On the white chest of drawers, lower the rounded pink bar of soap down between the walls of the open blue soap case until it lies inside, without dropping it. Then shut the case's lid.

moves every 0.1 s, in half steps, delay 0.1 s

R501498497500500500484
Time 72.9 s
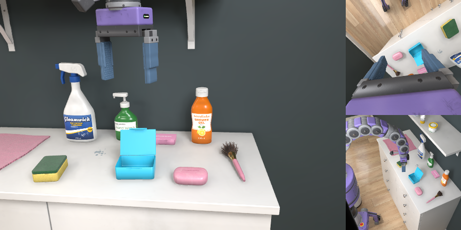C517 R477524393500600500412500547094e462421351

R511508502500506500500
R524526508500518500500
R540546515500530500500
R549562521500538500500
R559574526502544499500
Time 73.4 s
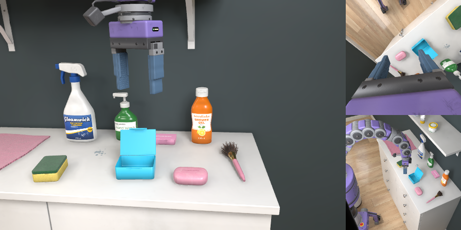C517 R483531396500600499420500561078e466426354

R566580529502550499500
R570584532502552499500
R569586530502552499500
R570584532503552498500
R569584530503552498500
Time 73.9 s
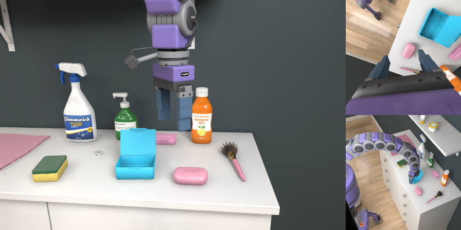C517 R500553405499600499456501590078e479448365

R565582528502550499500
R559576526502546499500
R547566522503540498500
R536554515503532498500
R521540508502524496500
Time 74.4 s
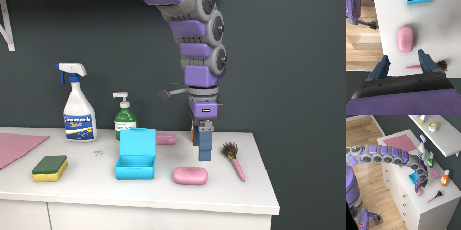C517 R516574412499600499496501600078e490474372

R516526506502516496500
R506516501502508499500
hold
hold
hold
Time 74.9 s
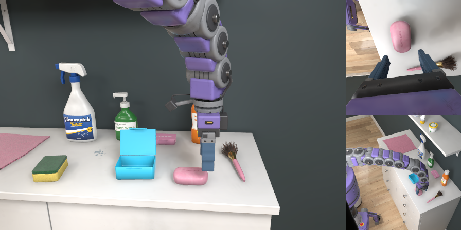C517 R518579414500600500506500600078e491482373

hold
hold
R501496497
R500494496
hold
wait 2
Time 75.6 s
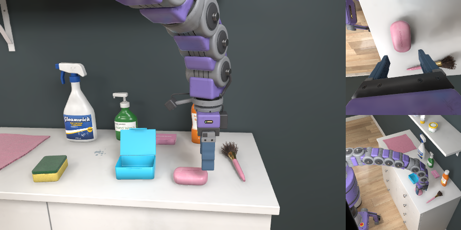C517 R518579414500600500506500600078e491481373

R494512499500504500500
R492526498500508500500
R492538498500508500500
R494542499500508500500
R497534499
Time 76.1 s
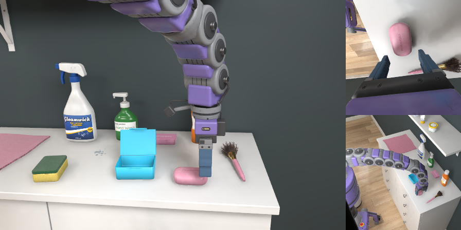C517 R517584414500600500510500599078e491486374

R499522498
hold
hold
hold
R501498497500500500460
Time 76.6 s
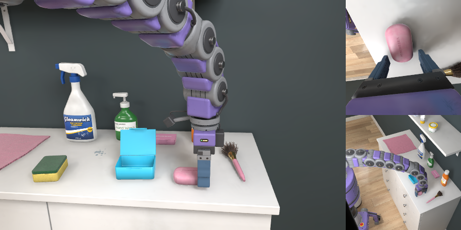C517 R517590414500600500512500599078e490491374

R501498497500500500460
R499496498500500500460
R499496498500500500460
R499498498500500500460
R501498497500500500490
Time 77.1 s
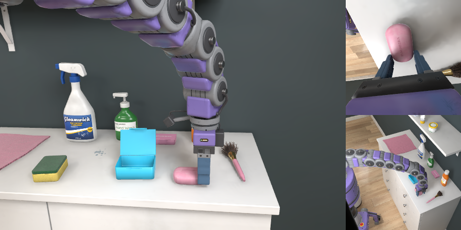C517 R517590414500600500512500599055e490491374

R501498497500500500490
R501498497500500500490
R501498497500500500490
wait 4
R497478499
R491456501
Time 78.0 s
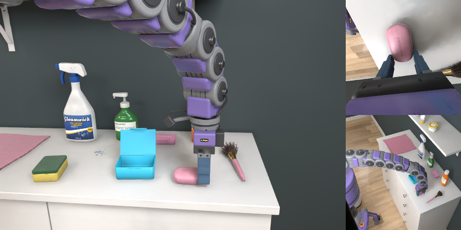C517 R517590414500600500512500599052e490492374

R474436507500498500500
R454432513500496500500
R433438521500494500500
R420450527
R414466529498496501500
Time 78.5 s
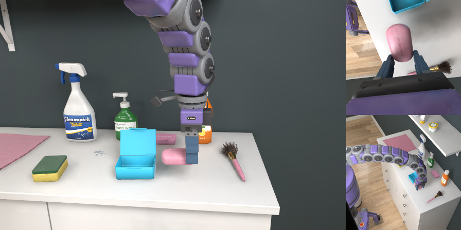C517 R507576417500600500509500600052e484477375

R409480529498494501500
R415490526500494500500
R427494523
R449498516501498502500
R466498510
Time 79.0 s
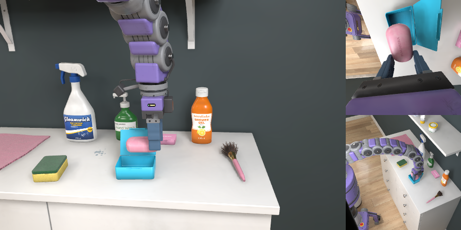C517 R485571424501600500506500600052e469471381

R485498502
hold
hold
hold
hold
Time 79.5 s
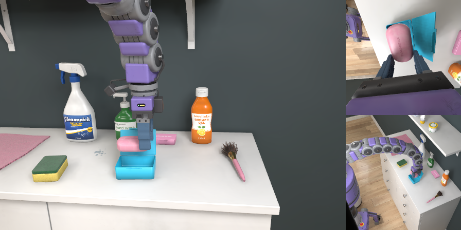C517 R480572426500600500505500600052e466472382

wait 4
R503500498499500491500
R505506497500498481500
R502514496500498474500
R500516493498500471500
R498516494499500468500
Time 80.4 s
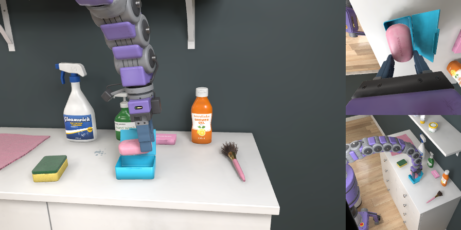C517 R481574426512599500504500600052e461472383

R499514498500500469500
R499512498500500474500
R499510498499500479500
R498510497500500486500
R498512497501500490500
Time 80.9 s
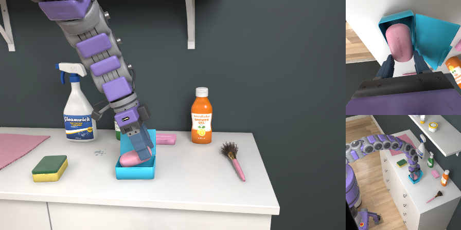C517 R481579426536593498505500600052e448478385

R501512497
R502510496499500498500
R502504496
R501498497
hold
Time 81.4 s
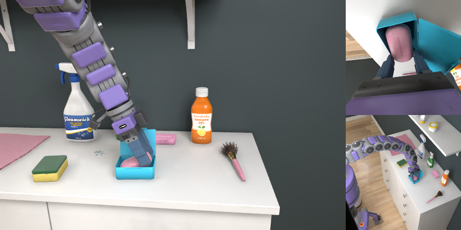C517 R481582426541591498505500600052e446482386

hold
R501496497500500500510
R501496497500500500507
hold
hold
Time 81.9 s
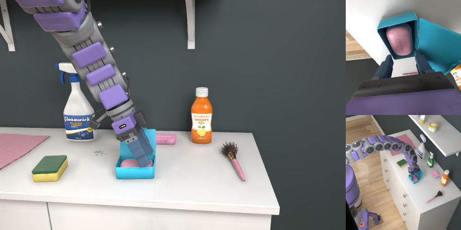C517 R481582426541591498505500600059e446482386

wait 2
R494480502507498512500
R487460506515496524500
R481436512519496530500
R475428516518496531500
R474430533520496532500
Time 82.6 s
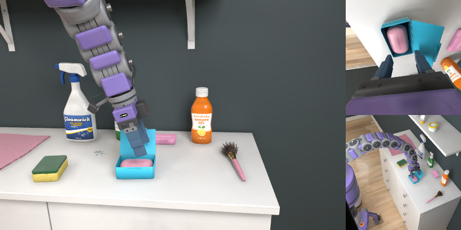C517 R477573428525596509502490599059e451472383

R474452538519496533500
R483476544515496528500
R488500545511496521500
R494526535
R497540514
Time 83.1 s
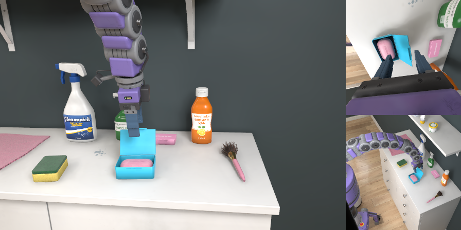C517 R473565438503598522503478598059e459465380

R498524485498500501500
R500492462494500502500
R499476446491500501500
R498484437487500501500
R500496433484500501500
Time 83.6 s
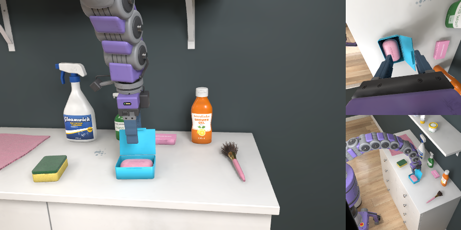C517 R472569432501598517503483598059e460466380

R499506432484500501500
R499524432487500501500
R499538439488500500500
R499546451487500501500
R500548462487500501500
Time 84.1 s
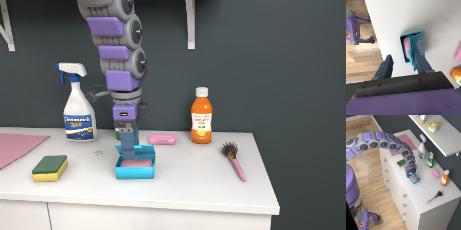C517 R471574417500600506503494600059e461464377

R500540478491500501500
R500530488
R500518496
R500510496
R501504497
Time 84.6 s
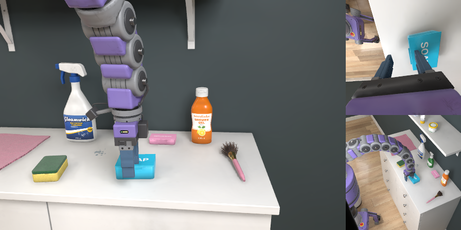C517 R471583413500600501503499600059e461472378

hold
hold
R500482496
R500456496497500499535
R500430493
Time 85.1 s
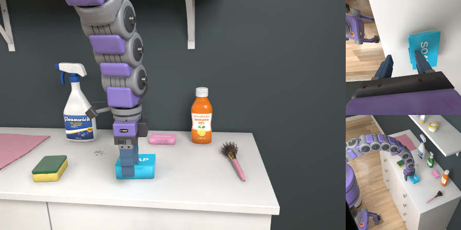C517 R471581413500600501503499600059e461471378

R499418491
R499422491
R500434493
R501450494
R500468493
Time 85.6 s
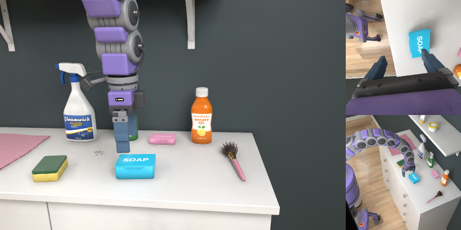C517 R471563411501600501503499600094e460456374

R500484496
R501492497
hold
hold
hold
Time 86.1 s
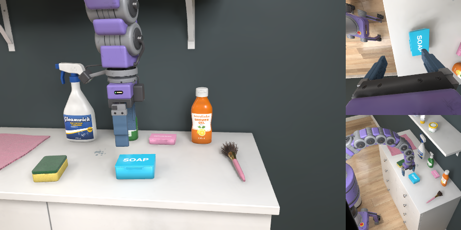C517 R471561411500600500503500600094e460453373

hold
hold
hold
hold
hold
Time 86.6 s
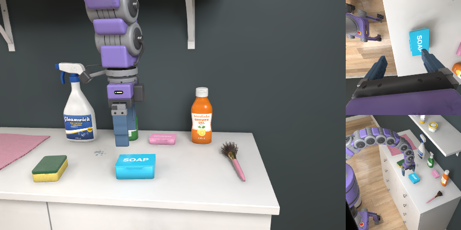C517 R471561411500600500503500600094e460453373

done
